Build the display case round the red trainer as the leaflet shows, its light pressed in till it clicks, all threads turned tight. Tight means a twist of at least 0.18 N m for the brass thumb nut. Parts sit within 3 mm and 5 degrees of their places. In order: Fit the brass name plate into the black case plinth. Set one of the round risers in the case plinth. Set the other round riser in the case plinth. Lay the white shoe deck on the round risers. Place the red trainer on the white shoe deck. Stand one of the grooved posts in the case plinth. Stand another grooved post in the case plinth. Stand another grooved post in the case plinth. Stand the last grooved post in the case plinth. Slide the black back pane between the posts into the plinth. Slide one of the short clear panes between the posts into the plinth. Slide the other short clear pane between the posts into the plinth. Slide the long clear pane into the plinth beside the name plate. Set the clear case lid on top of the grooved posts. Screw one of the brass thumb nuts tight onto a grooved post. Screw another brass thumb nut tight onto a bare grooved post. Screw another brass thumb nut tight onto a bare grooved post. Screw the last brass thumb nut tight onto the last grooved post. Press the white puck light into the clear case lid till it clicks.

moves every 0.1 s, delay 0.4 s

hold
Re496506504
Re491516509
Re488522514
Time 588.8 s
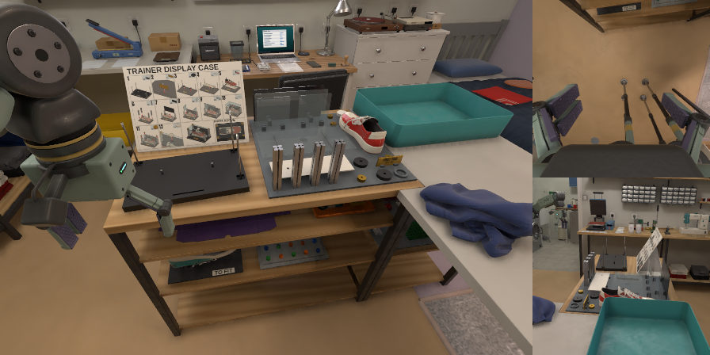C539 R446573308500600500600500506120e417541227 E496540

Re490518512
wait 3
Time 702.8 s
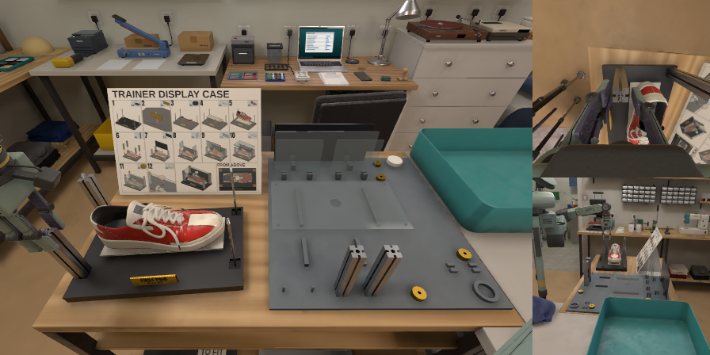C540 R401585319499600502493498600033e406548230 E471541

R556500508500501499500e505487512
R555501507
R556500506
R556500505500501499500e499499526
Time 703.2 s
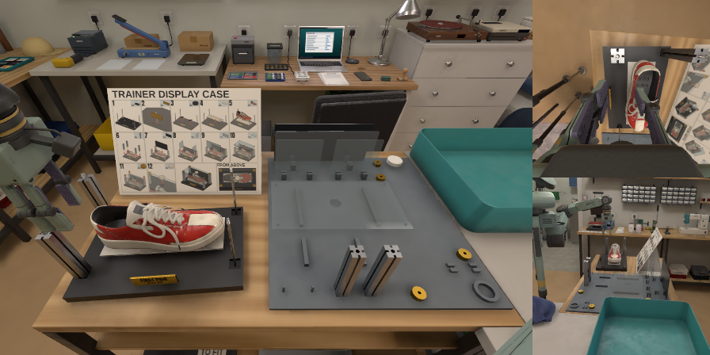C540 R416577321499600501494499600043e408542233 E471541

R556501505e498502530
R555502505500501499500e499502534
R557501503e503500538
R556500502500501499500e504502541
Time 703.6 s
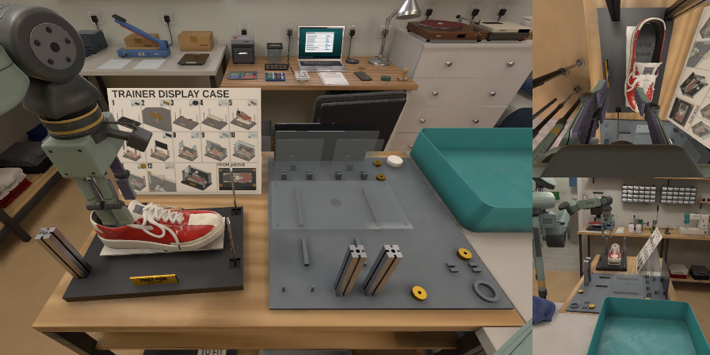C540 R443577324499600501495499600043e409536242 E471541

R556500501e507501543
R557500499499501499500e510501547
R556500498e514499546
R555500497500501499500e518500546
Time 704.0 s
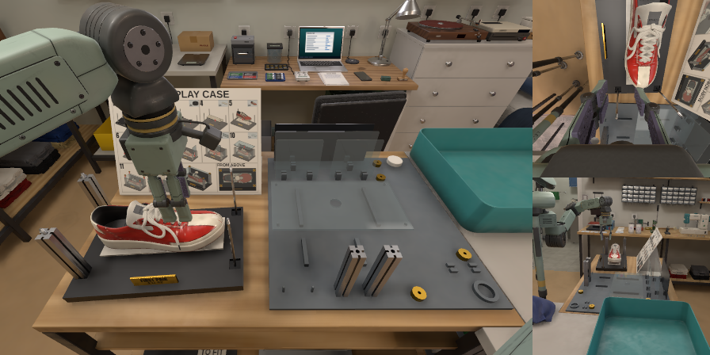C540 R463577326499600501495499600043e410536253 E471541

R556500495e522501548
R556500492500501499500e525504551
R556500490e530499547
R555501488500501499500e534500545
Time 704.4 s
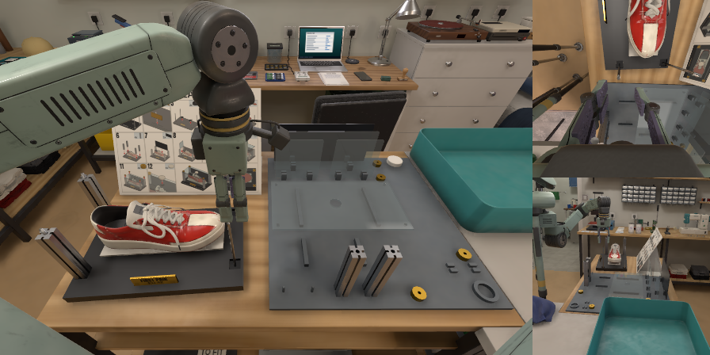C540 R487577325499600500497500600043e414536272 E471541

R554501485e537504545
R553500481499501499500e540503541
R548502479e540502534
R537511481e533508529
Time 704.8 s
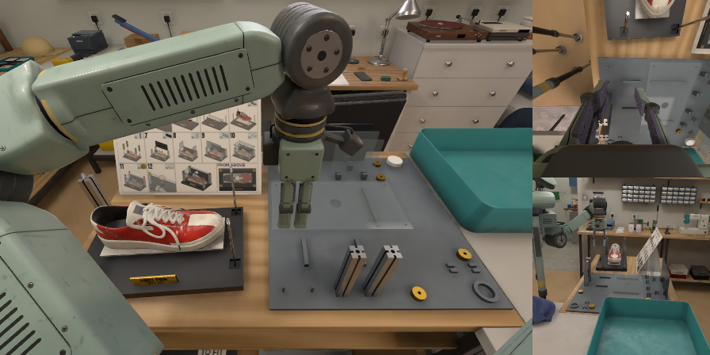C540 R511577322499600501498499600043e425536293 E471541

R524520486e520510520
R511521494
R504516498500501499500
R501508500
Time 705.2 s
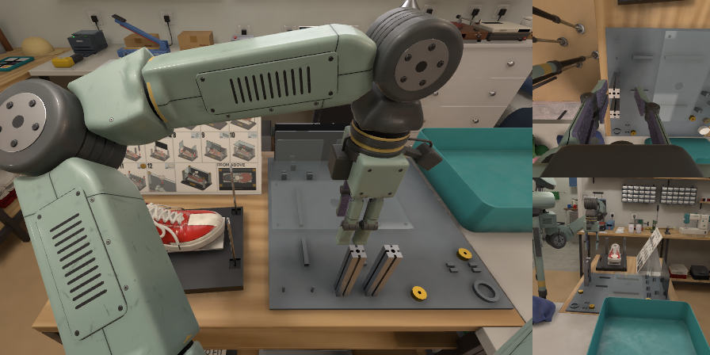C540 R532578314499600500499500600043e442536310 E471541

hold
hold
hold
hold
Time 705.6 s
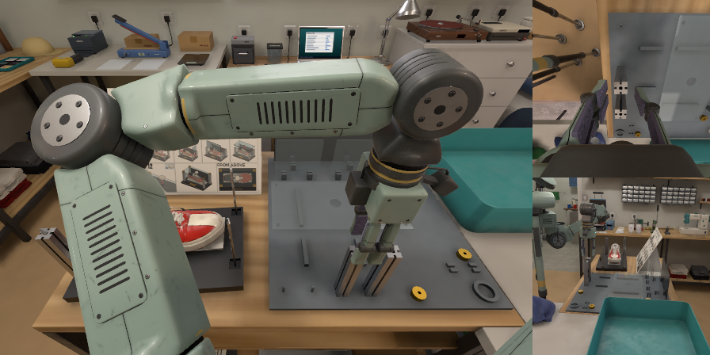C540 R537586311500600500500500600043e448539316 E471541

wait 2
R499510500500499500492
R499521500
R499530500
R500534499
R500535499
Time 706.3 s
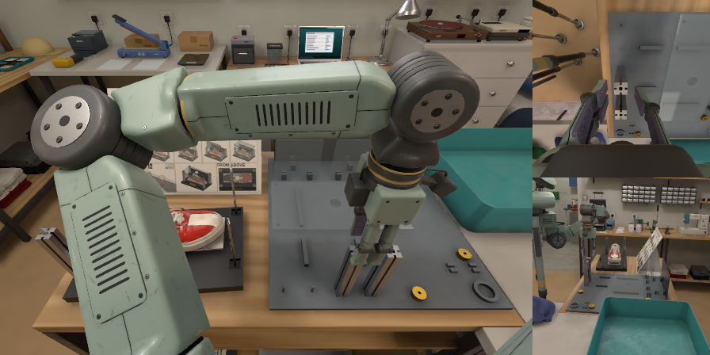C540 R537586311500600500500500600043e448539316 E471541

R500530500
R500522500500500500500
R500514500
hold
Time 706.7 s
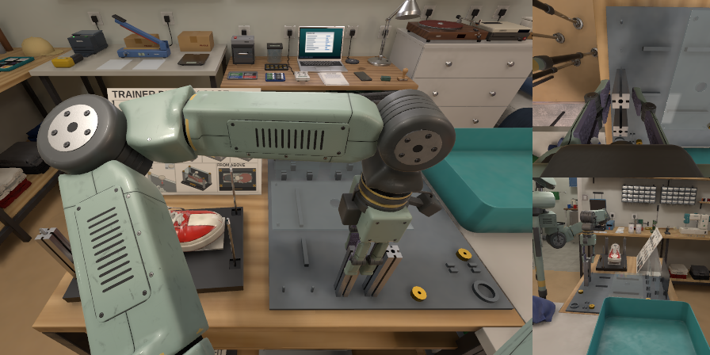C540 R537597311500600500499500600035e447544317 E471541

R500501500
R500500500500500500476
hold
hold
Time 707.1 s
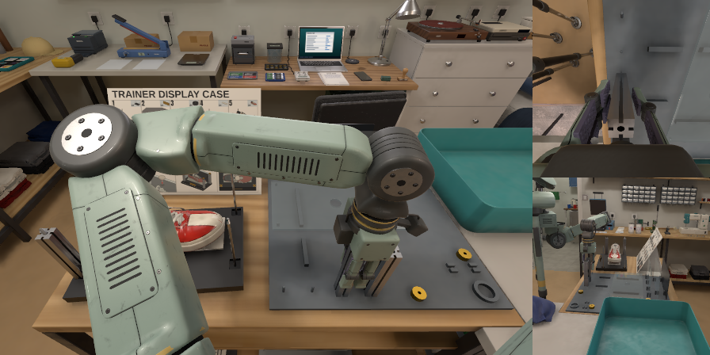C540 R537608311500600500499500600035e447547319 E471541

hold
hold
hold
hold
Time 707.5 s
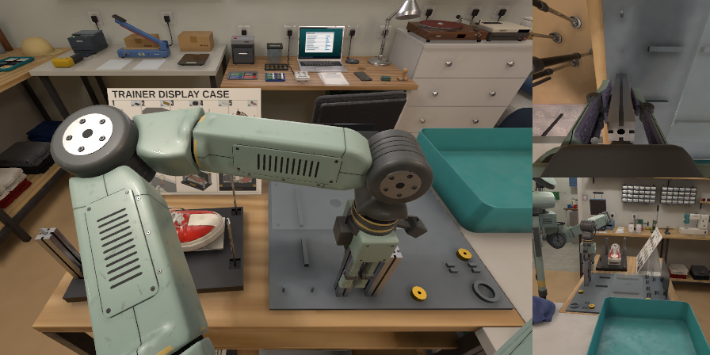C540 R537608311500600500499500600024e447547319 E471541

hold
hold
hold
R500487500
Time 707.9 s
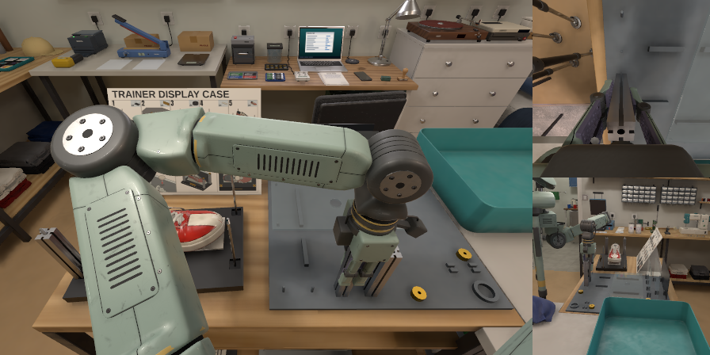C540 R537608311500600500499500600023e447547319 E471541

R498475502
R488467509500499500500
R477466518
R467469526500499500500
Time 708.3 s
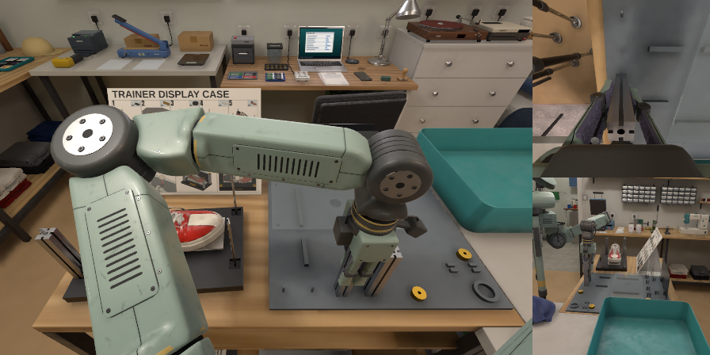C541 R537606311500600500499500600023e447546318 E471541

R463473530
R461475532500499501500
R460475533
R461476532501499500500
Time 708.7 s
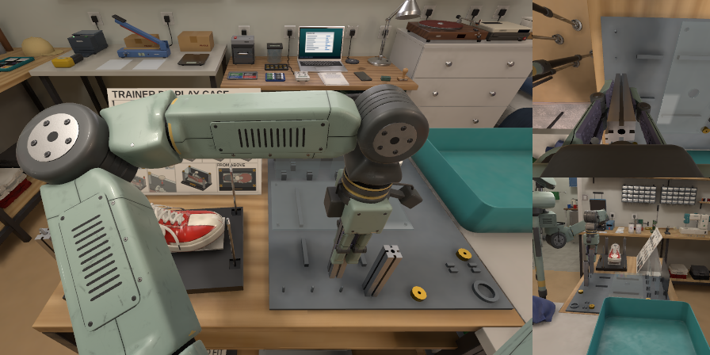C540 R530594316500600500498500600023e442544314 E471541

R460475532501498500500e483491477
R461475531e488487479
R461475532e492491485
R461476532500499501500e495497492
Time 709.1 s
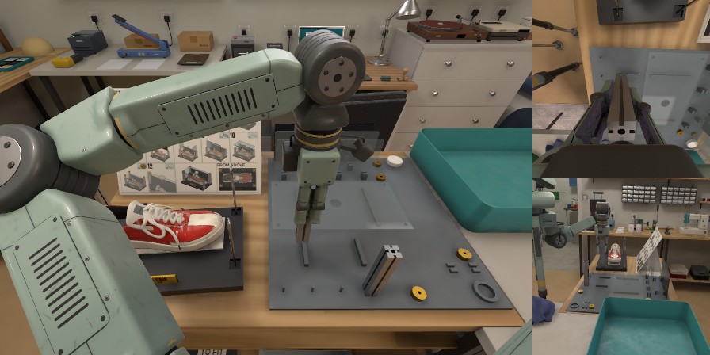C540 R511581331501600500497500600023e429547305 E471541

R460476533e497489489
R462475532501499500500e500482487
R462475531e502485492
R466480528501499501500
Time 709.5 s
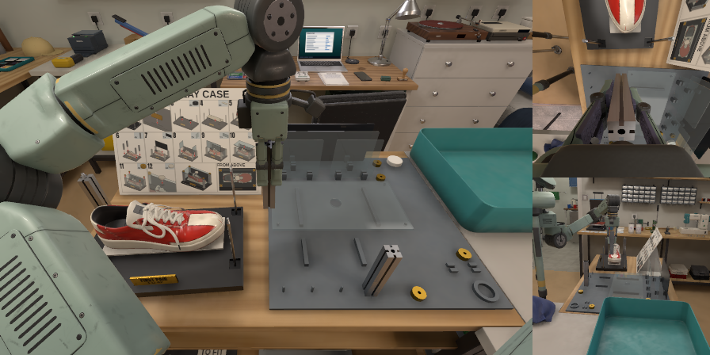C540 R496572343501600500495500600023e425544299 E471541

R470486525
R483497515
R495507505
hold
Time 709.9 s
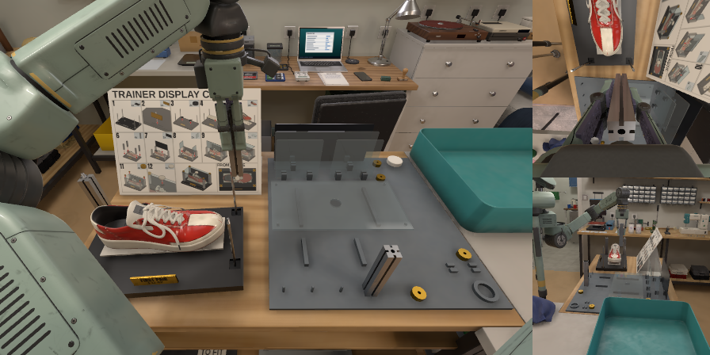C540 R480562356501600500494500600023e425539295 E471541

R501503500
hold
hold
hold
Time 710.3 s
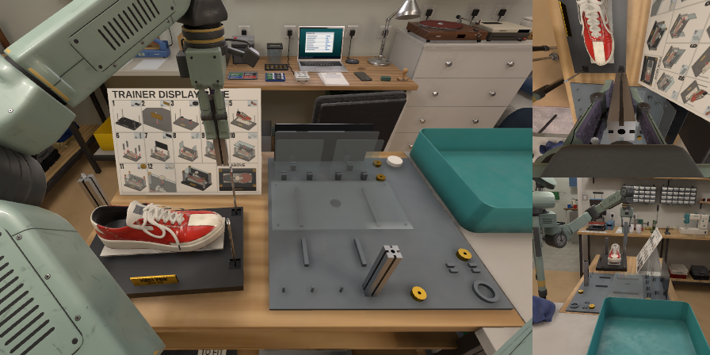C540 R474562361500600500493500600023e425539295 E471541

hold
R500499500
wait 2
R506501501
R511504501
R510505501
R506504500
R502502500
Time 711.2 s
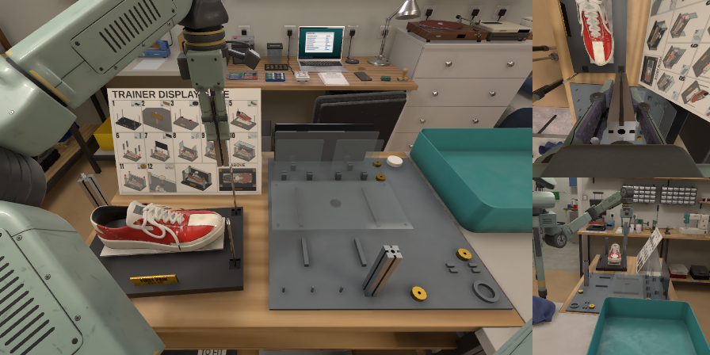C540 R474562361500600500493500600023e425539296 E471541

hold
hold
hold
hold
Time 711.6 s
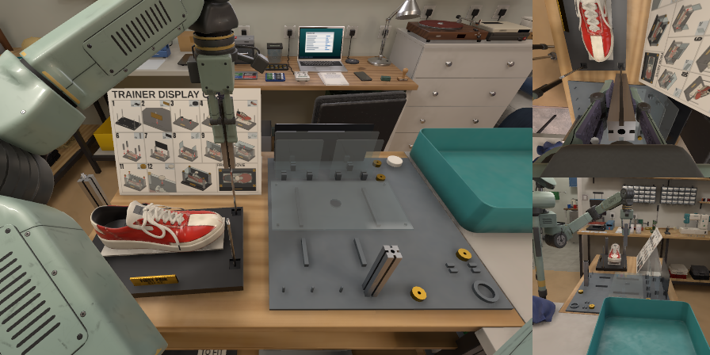C540 R478564361500600500493500600023e426540297 E471541

R500500500
R500502500
R500504500
R500504500
R500504500
R500503500
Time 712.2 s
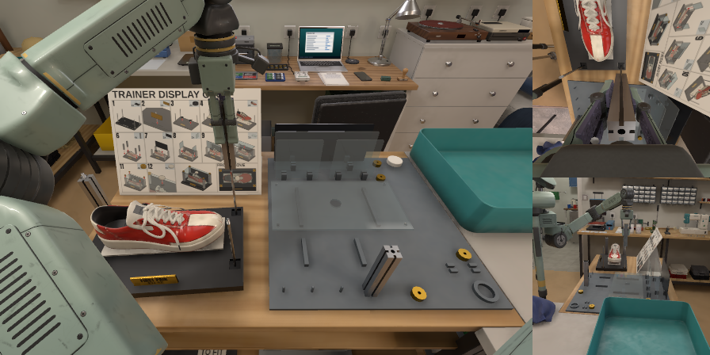C540 R478564362500600500493500600023e426540297 E471541

hold
hold
hold
R500511500
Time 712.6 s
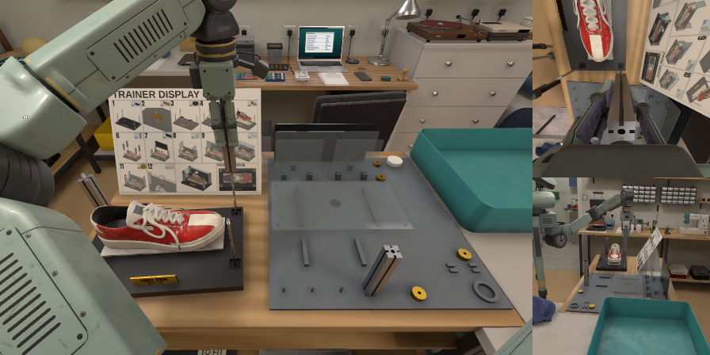C540 R477566362500600500493500600023e425541297 E471541

R500524500
R500536500
R500543500
R501547500
R501548500e491516496
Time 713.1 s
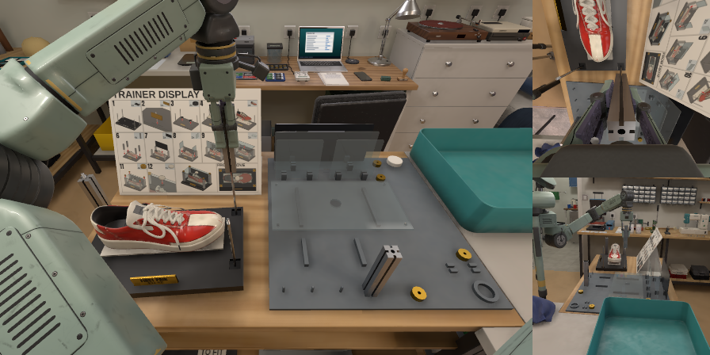C540 R477568362500600500493500600023e425542297 E471541

R500543500e493505493
R500537500e495506496
R500526500e496508498
R500518500
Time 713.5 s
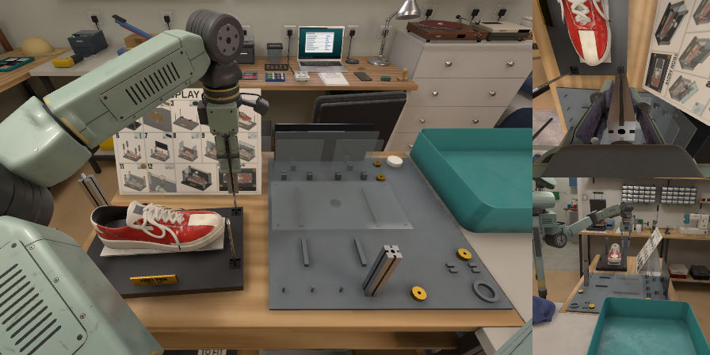C540 R478588362500600500493500600023e419552296 E471541

R500511500
R501507500
R500505500
hold
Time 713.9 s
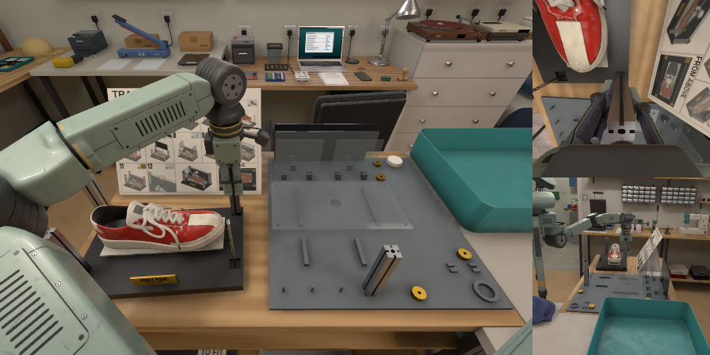C540 R477603362500600500493500600023e418554295 E471541

R500500500
hold
R500501500500500500510
hold
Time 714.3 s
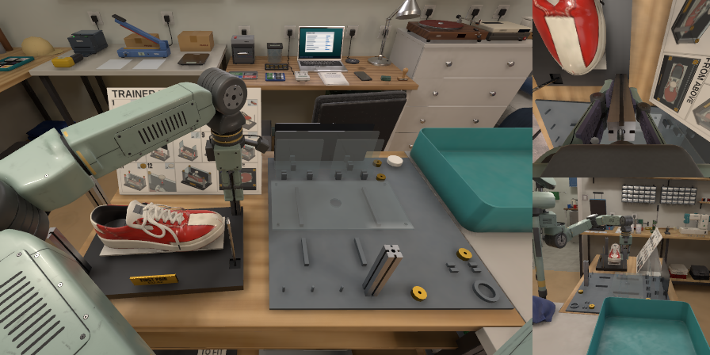C540 R478605362500600500493500600023e418555295 E471541

hold
hold
R500497500
R500487500
R500475500
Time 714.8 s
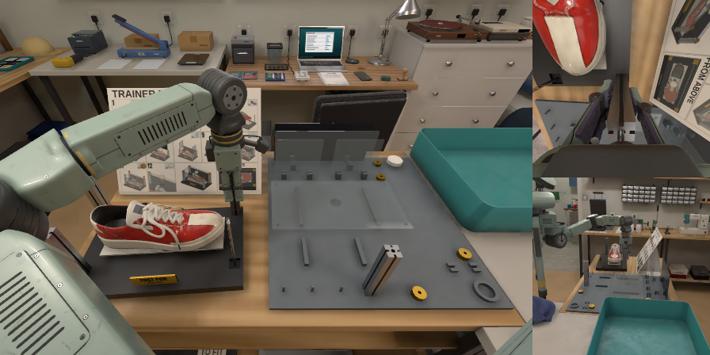C540 R478606362500600500493500600033e417555295 E471541

R500460500
R502453499500500500510
R512456492
R523469484
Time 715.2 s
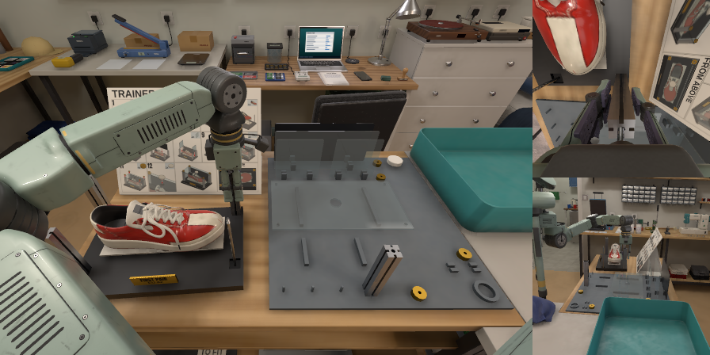C540 R477604362500600500493500600033e418554295 E471541

R535483476500501500500
R544495470
R548499467499501500500
R547500468499501500500
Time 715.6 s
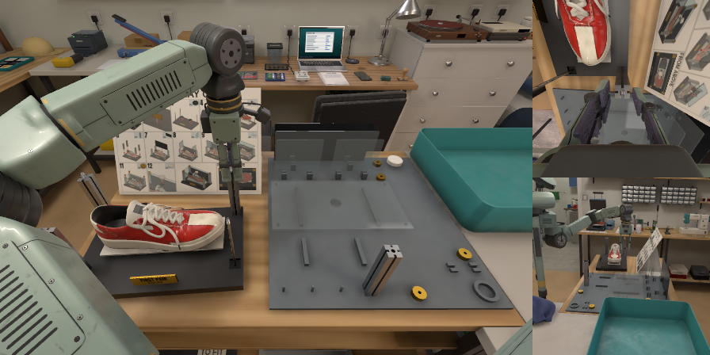C540 R479586360500600501493499600039e421546294 E471541

R547500468499502499500
R547501468e518502522
R547500468e522503525
R548500468500501500500e527504528
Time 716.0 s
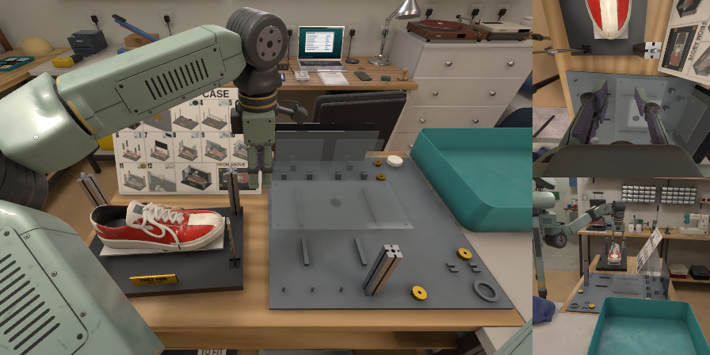C540 R497581349499600501494499600043e425540296 E471541

R547500468500501500500e531502527
R548500467499502499500e535500526
R547500468e539503527
R546500469e542500524
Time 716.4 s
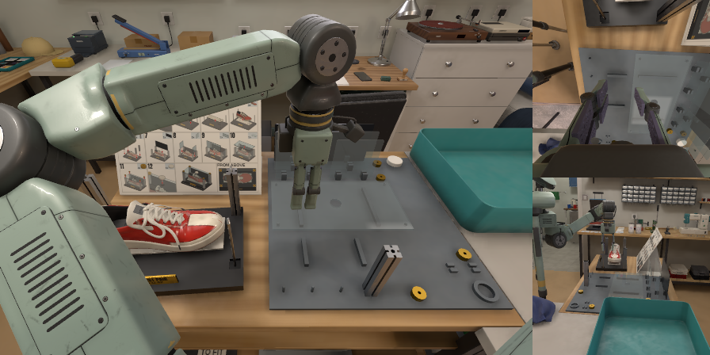C541 R519582333500600500496500600043e437538307 E471541

R542502472500501500500e540499520
R534505477e536506519
R521509485e523511514
R509511494499501499500
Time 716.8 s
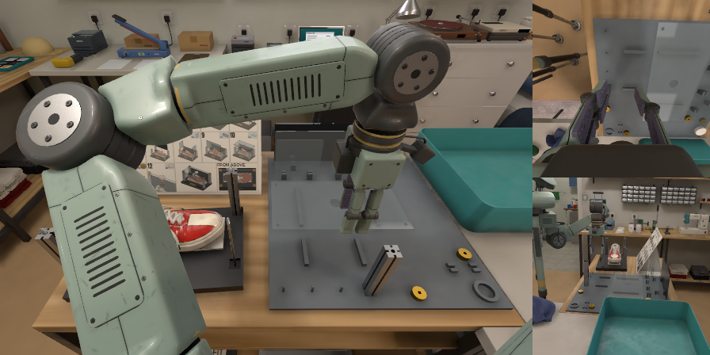C540 R537581322500600500498500600043e448539316 E471541

R502507499
hold
hold
hold
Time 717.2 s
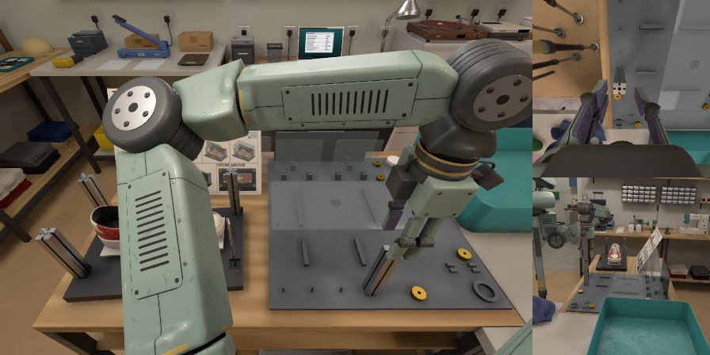C540 R551584311499600500499499600043e464541324 E471541

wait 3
R500510500500500500492
R500522500500501500500
R500531500
R500535499
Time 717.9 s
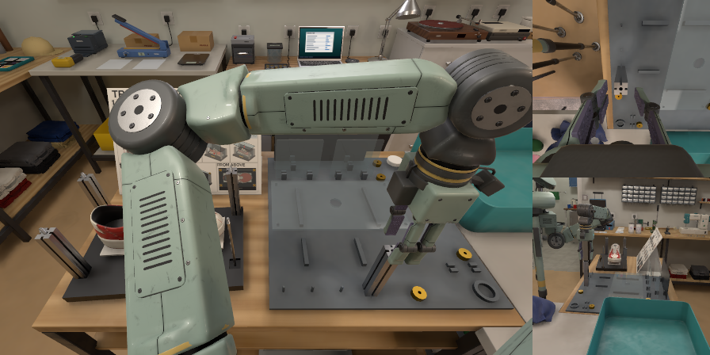C540 R552585311500600500500500600043e464541324 E471541

R500534499501501500500
R500531500
R500523500500500500500
R500514500
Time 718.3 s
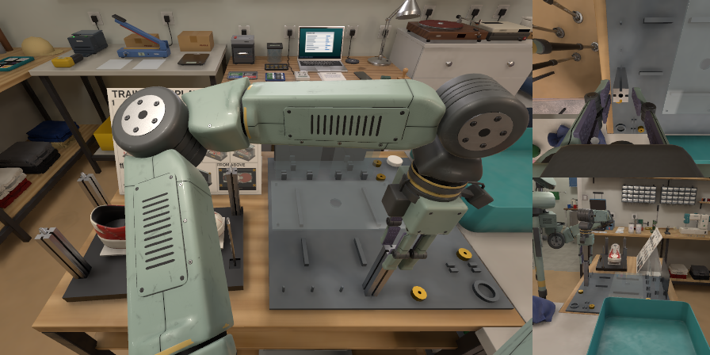C540 R552593311500600500500500600035e463544325 E471541

hold
R500501500
hold
R500500500500500500476
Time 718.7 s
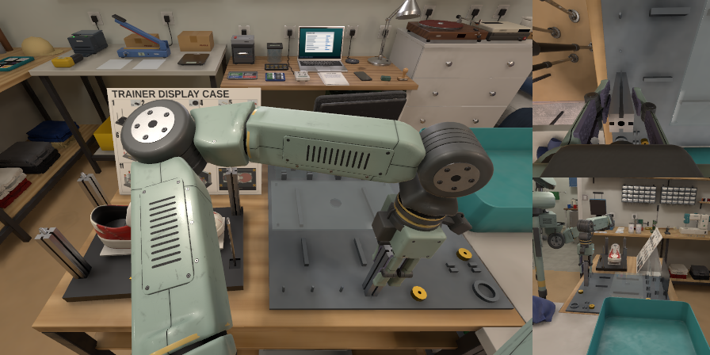C540 R552607311500600500501500600035e463550327 E471541

hold
hold
hold
hold
hold
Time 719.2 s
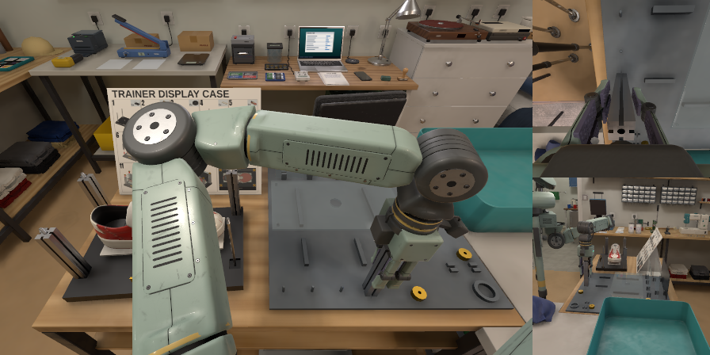C540 R552607311500600500501500600035e463550327 E471541

hold
hold
hold
hold
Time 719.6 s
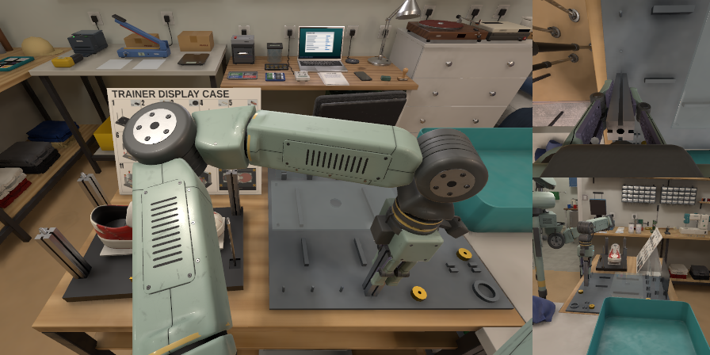C540 R552607311500600500501500600023e463550327 E471541

R500489500
R499476501
R495463501
R489456502
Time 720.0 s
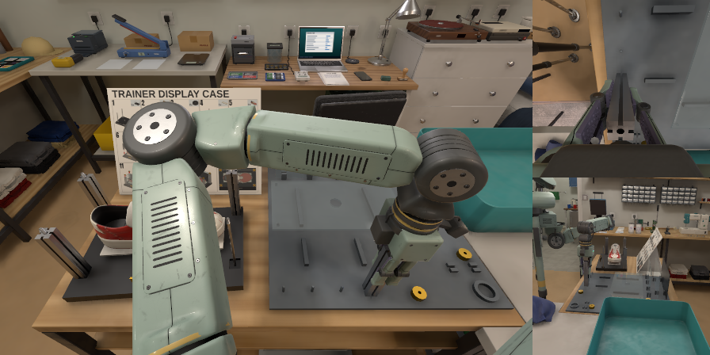C540 R552607311500600500501500600023e463550327 E471541

R478455504500499500500
R468461505e473495487
R459468507500499500500
R454473508500498501500
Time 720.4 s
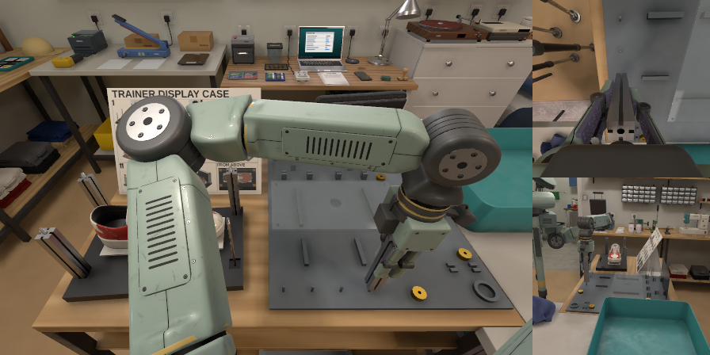C540 R550596311500600500501500600023e461544324 E471541

R452476508500498501500
R453476508e462498472
R452476508500499501500e462493466
R452475508500498501500e464489461
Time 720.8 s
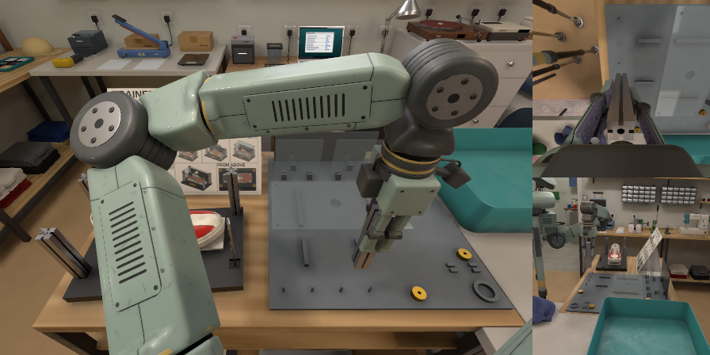C540 R539582313501600500500500600023e451544320 E471541

R452475509500498501500e468490461
R452475509500498501500e471489459
R452475508e475490460
R452476508500498500500e479490460
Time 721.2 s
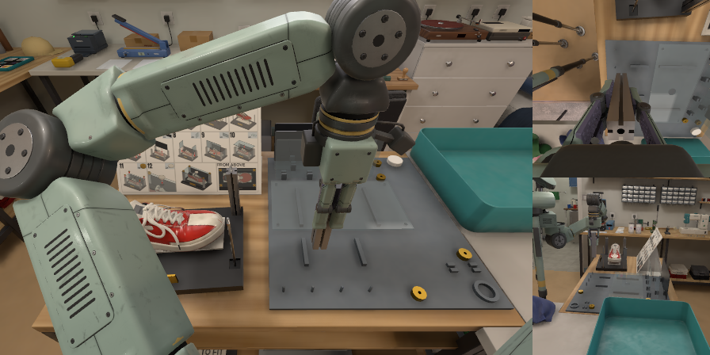C540 R516570317501600500497500600023e431542304 E471541

R452478508e482492462
R453484508500498501500e485494465
R463501507e487499471
R476517505500499501500e489500473
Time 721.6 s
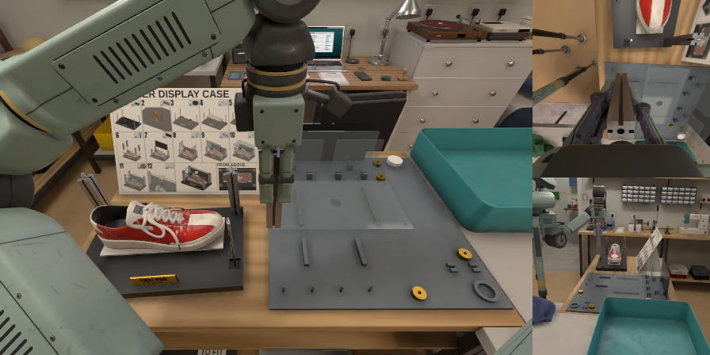C540 R498561320500600500495500600023e422539291 E471541

R488521503e492502482
R496514501e495504492
R500507500e498503498
hold
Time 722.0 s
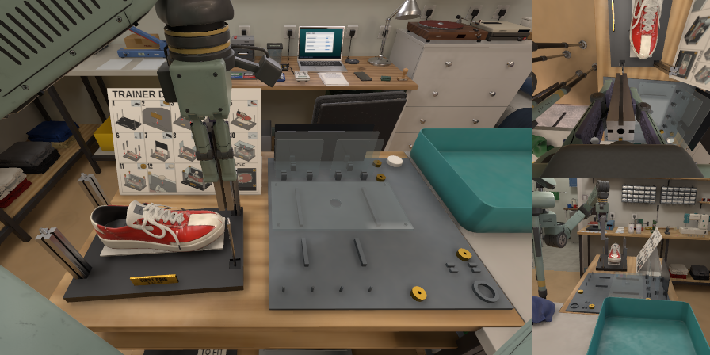C540 R478556323500600500493500600023e414537274 E471541

hold
hold
R500500500
hold
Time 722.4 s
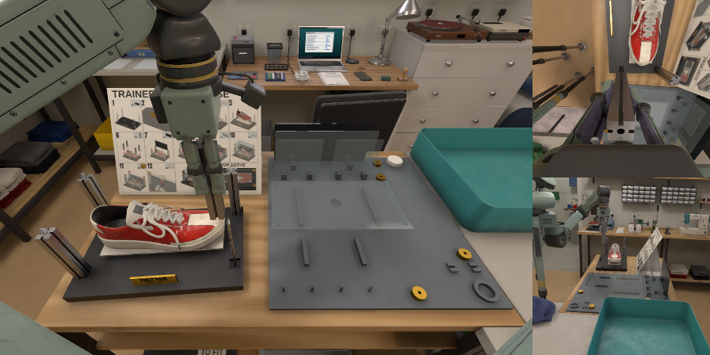C540 R476562324500600500492500600023e413538271 E471541

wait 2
R507501501
R512503501499500500500
R511504501
R506504501
hold
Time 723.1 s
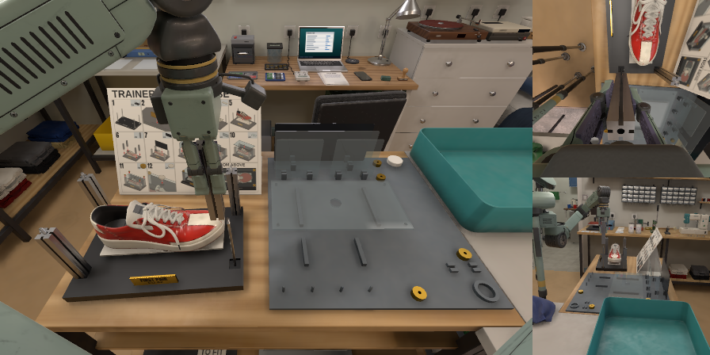C540 R477562324500600500492500600023e413538271 E471541

hold
R500500500
hold
hold
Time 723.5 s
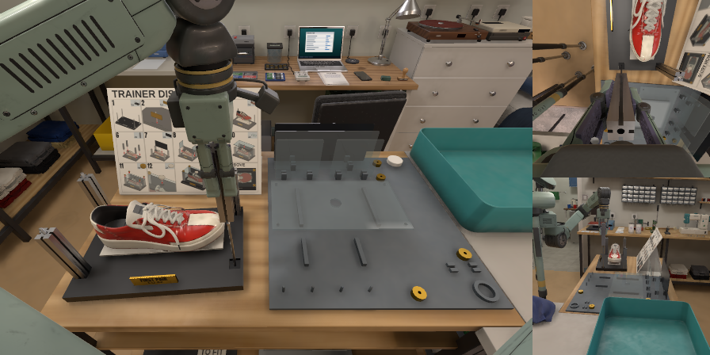C540 R480564324500600499492501600023e414537274 E471541

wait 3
R500501500
R500503500
R500505500
R500505500
R500503500
hold
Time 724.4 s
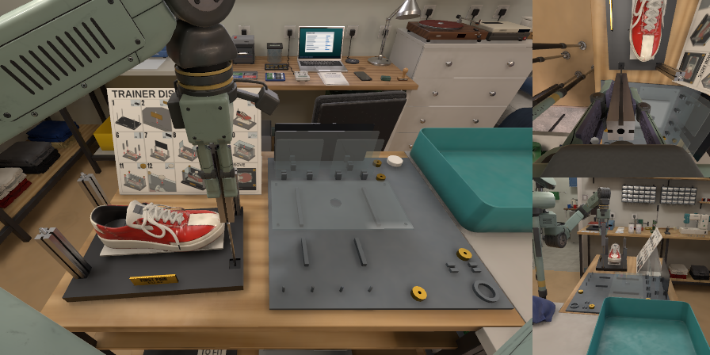C540 R480564324500600499492501600023e414537274 E471541

hold
hold
R500511500
R501524500
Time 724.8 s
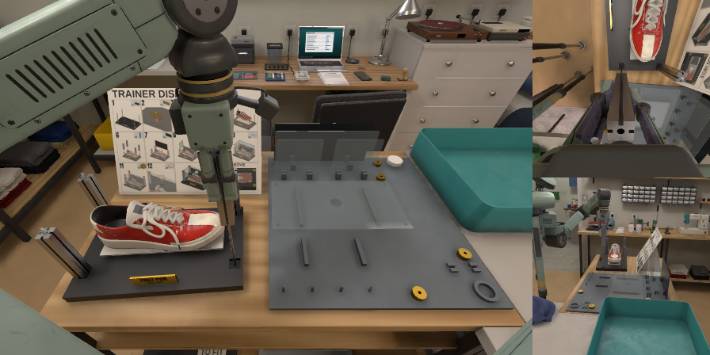C540 R480566324500600499492501600023e413538274 E471541

R500536500
R500543500
R500547500
R500548500
R500543500
